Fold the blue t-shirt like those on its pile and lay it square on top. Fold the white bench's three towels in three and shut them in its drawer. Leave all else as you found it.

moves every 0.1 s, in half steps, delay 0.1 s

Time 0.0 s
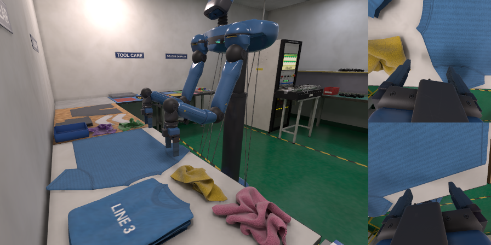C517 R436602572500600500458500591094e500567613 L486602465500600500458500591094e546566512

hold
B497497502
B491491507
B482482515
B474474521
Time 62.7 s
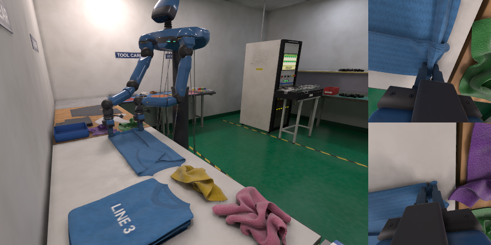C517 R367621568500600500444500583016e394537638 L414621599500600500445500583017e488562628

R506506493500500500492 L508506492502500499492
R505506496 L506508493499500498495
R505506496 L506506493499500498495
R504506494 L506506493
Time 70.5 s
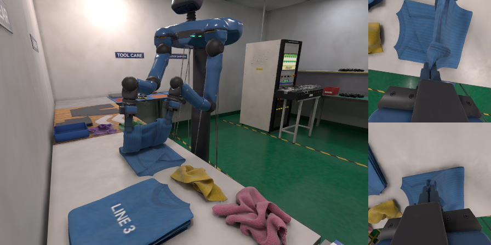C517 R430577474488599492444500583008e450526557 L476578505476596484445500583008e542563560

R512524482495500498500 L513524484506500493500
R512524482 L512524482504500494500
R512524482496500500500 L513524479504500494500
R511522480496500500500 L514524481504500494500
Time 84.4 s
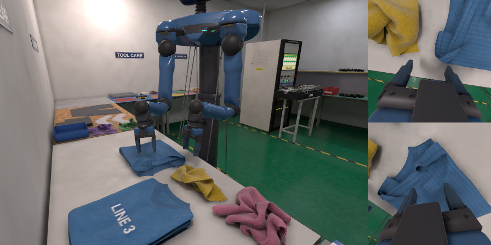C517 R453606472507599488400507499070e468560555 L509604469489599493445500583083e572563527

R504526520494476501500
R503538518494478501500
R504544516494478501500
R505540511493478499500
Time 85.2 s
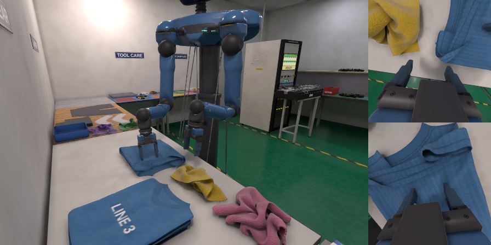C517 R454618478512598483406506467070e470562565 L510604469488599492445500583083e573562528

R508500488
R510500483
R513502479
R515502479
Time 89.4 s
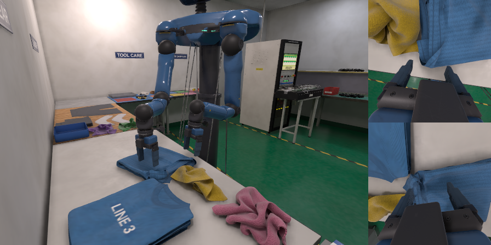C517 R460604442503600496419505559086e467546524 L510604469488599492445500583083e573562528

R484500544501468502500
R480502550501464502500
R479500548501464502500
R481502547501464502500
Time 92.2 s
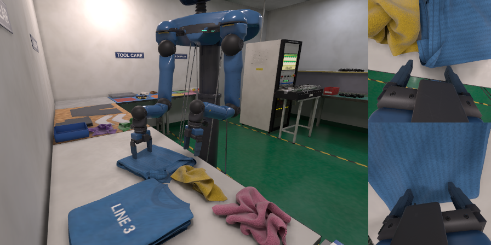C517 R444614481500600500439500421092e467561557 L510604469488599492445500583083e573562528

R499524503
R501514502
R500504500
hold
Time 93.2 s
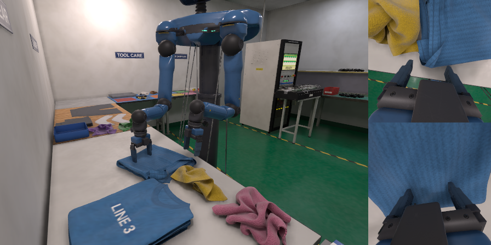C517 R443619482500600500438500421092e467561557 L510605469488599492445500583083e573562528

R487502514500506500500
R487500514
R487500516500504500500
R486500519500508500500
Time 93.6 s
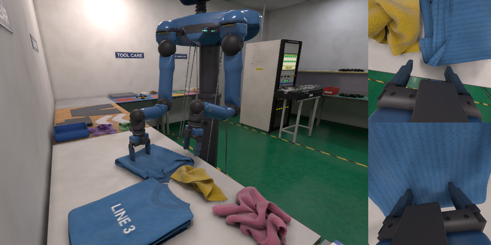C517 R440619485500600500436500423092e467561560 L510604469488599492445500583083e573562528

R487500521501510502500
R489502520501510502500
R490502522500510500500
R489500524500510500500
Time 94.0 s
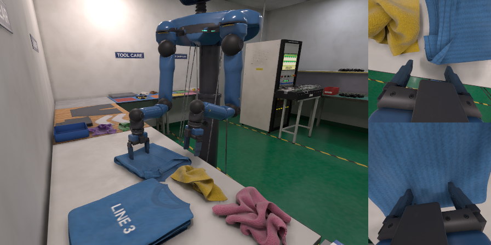C517 R438619489500600500431500428092e468562563 L510604469488599492445500583083e573562528

R491500525500510500500
R491500525500510500500
R492502527500510500500
R492502527500510500500
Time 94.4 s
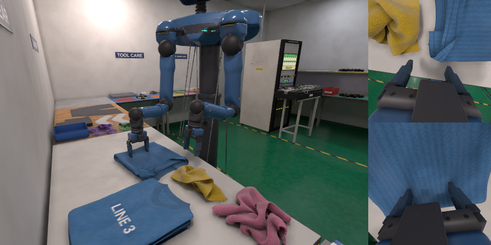C517 R436619495500600500425500434092e469562567 L510605469488599492445500583083e573562528

R491500530501510502500
R492500532501510502500
R494500531500510500500
R494502533502510499500
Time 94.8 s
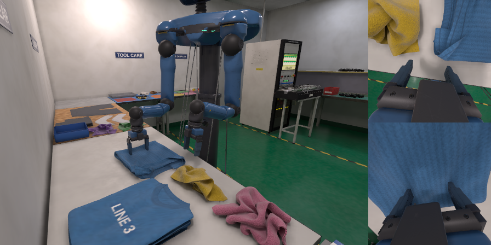C517 R434619501500600500420500440092e471563572 L510605469488599492445500583083e573562528

R495502535502508499500
R494502537500510500500
R494500537500510500500
R497500538500510500500
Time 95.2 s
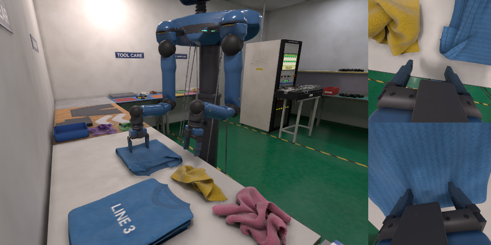C517 R433619509500600500416500446092e473563577 L510605469488599492445500583083e573562528

R497500538500510500500
R498500525
hold
hold
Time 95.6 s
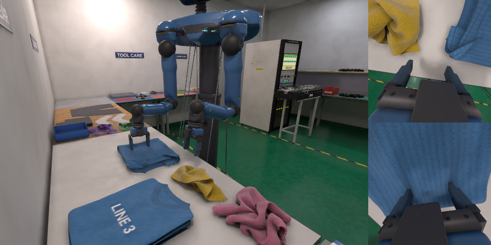C517 R433619516500600499413500451092e477563582 L510604469488599492445500583083e573562528

hold
hold
hold
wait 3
R500502500 L485498500500516500500
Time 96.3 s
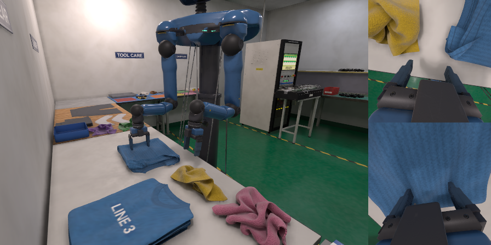C517 R433619515500600500413500451092e477563582 L510604469488599492445500583083e573562528

R500504500 L468498503500530500500
R500506500 L462498503499534498500
L460498502499534498497
R500504500 L461498501500534500500
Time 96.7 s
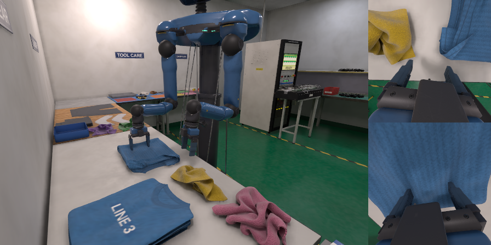C517 R433620515500600500413500451092e477563582 L504604470488599494461500592083e570563525

R500506500 L462498503500534500500
L462498503500534500500
L462496503500534500497
L462496503499534498500
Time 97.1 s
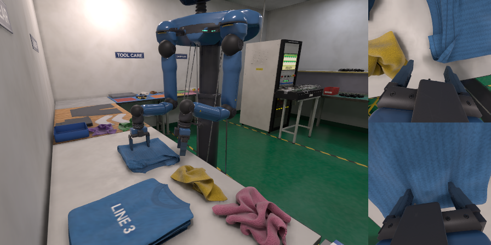C517 R433620515500600500413500451092e477563582 L496604470487599497486501599080e564563520

L461498501499534498500
L461498501500534500500
L462498503500534500497
L462498503500534500500
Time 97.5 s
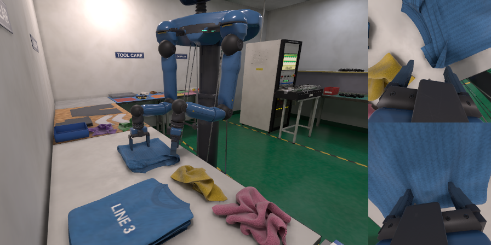C517 R433620515500600500413500451092e477563582 L487603471488599500513501599079e558563516

L462498503500534500500
L462498503500534500500
L461496501499534498500
L461496501499534498500
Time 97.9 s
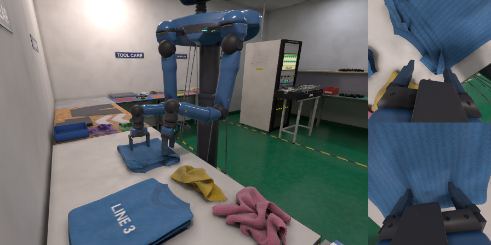C517 R433620515500600500413500451092e477563582 L479603472489599504539501592076e551561512

L462498503500534500496
L464498502500534500500
L461498501500534500495
L461498501500534500500
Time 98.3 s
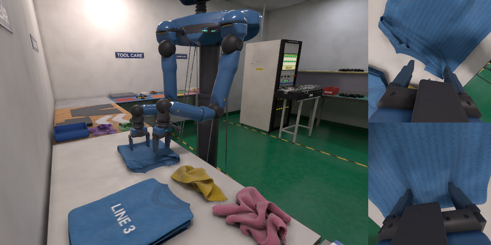C517 R433620515500600500413500451092e477563582 L470603472491599506562501578076e543559508

L462498503500534500500
L462498503500532500500
L466496501499530498500
L478498500499520498500
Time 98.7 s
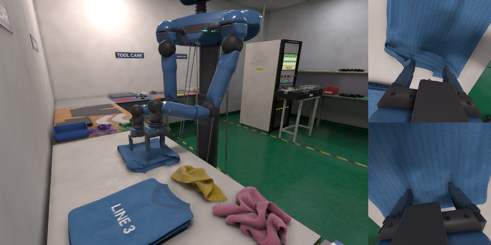C517 R433620515500600500413500451092e477563582 L462602473493599508580501559071e536557505

hold
L500500500
hold
hold
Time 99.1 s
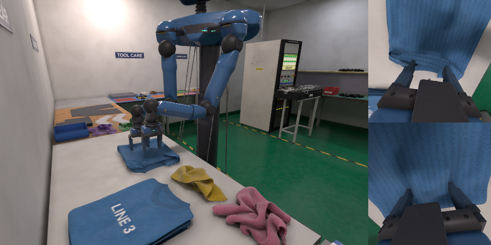C517 R433620515500600500413500451092e477563582 L459602473495600509585500552071e533555504

hold
L487510514497500499505
L474522526495500498511
L471524530494500496500
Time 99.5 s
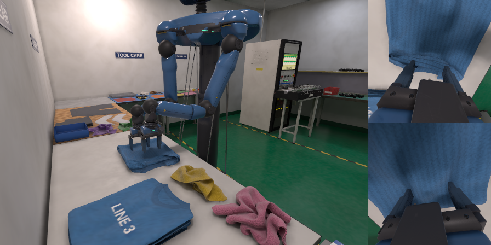C517 R433620515500600500413500451092e477563582 L457604475495600507585500552072e532555505

L475524528496500495510
L480524524497500497500
L483524516495500498506
L488526512494500496500
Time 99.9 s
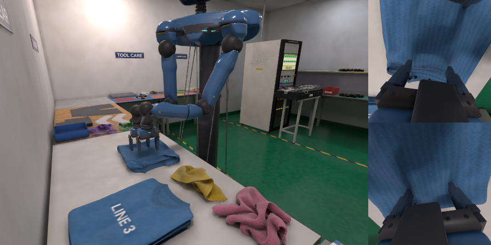C517 R433620515500600500413500451092e477563582 L452609481498600503585500552094e528554507

L492526508494500496500
L495528504
L498530501
L500526500
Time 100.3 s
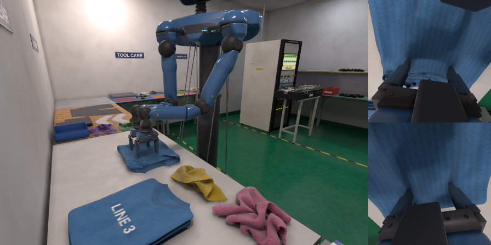C517 R433620515500600500413500451092e477563582 L451616483500600500585500552094e526553508

L500520500
L501512497
L502504495
L505502491
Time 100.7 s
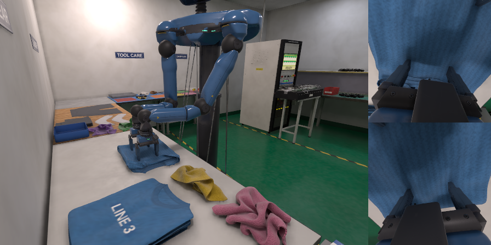C517 R433620515500600500413500451092e477563582 L451619482500600500585500552094e526553508

L509502485
L512500482
L511500480
L514502477
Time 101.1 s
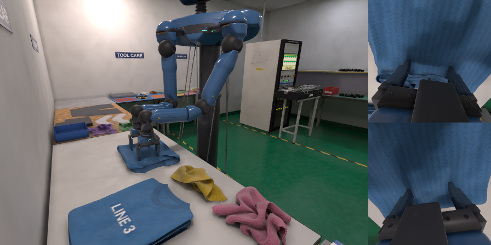C517 R433620515500600500413500451092e477563582 L453619479500600500585500552094e527554507

L515502474
L516502471
L518502471
L520502470
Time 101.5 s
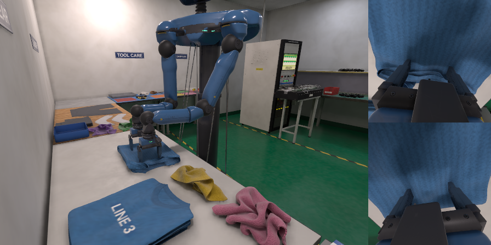C517 R433620515500600500413500451092e477563582 L456619473500600500585500552094e529554505

L519500468
L518500466
L518500466
L519500468
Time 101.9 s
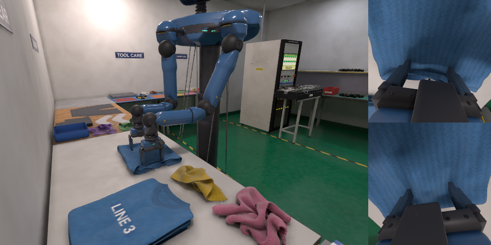C517 R433620515500600500413500451092e477563582 L461619466500600500585500552094e531554503

L519500468
L517500469
L518500471
L519500468
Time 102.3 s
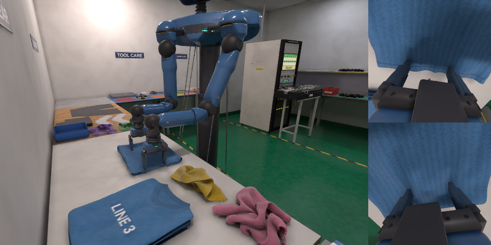C517 R433620515500600500413500451092e477563582 L465619459500600500585500552094e532554501

L520500465
L521500463
L522500465
L517500473
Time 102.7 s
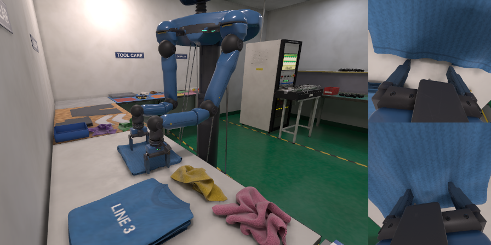C517 R433620515500600500413500451092e477563582 L469619451500600500585500552094e534554498

L512500482500498500500
L507496491500492500500
L504492498500488500500
L504486505500486500500
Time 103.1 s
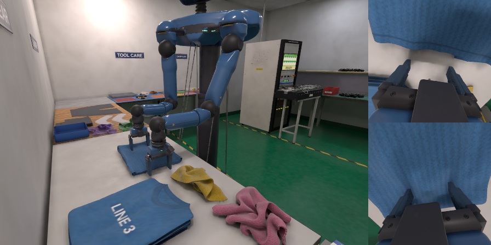C517 R433620515500600500413500451092e477563582 L472619448500600500583500555094e534554497

L506480508499484498500
L505472511500484500500
L505468513500486500500
L507464517500486500500
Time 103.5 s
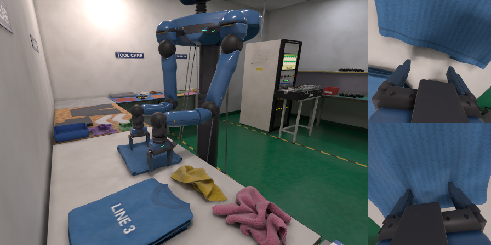C517 R433620515500600500413500451092e477563582 L473613450500600500576500565094e536555498

L507460521500484500500
L505456526500484500500
L504456529502486499500
L502472519502492499500
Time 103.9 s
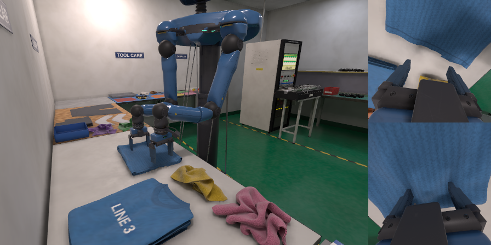C517 R433620515500600500413500451092e477563582 L475604455500600500568501573094e539557501

hold
hold
hold
hold
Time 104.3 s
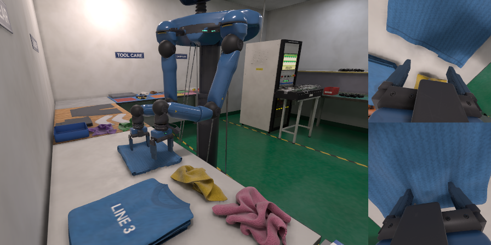C517 R433620515500600500413500451092e477563582 L475602457500600500566500575094e539557502

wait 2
R500488500 L509500511500486500497
R499470498501498502500 L518500523500472500494
R498462496501496502500 L520500526500468500500
R499462494500496500500 L518500527500468500500
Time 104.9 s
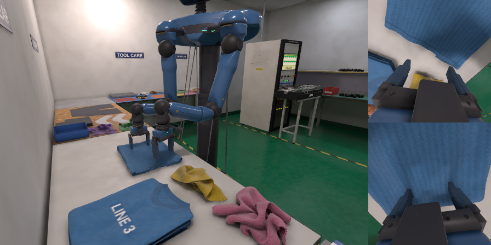C517 R432617515500600500413500450092e476563582 L477602459500600500558500582094e541558504

R499470494 L517502525500468500500
R499478492500494500500 L516502523500468500494
R499484487500484500500 L516502523500470500500
R498488481500474500497 L516502522502470499497
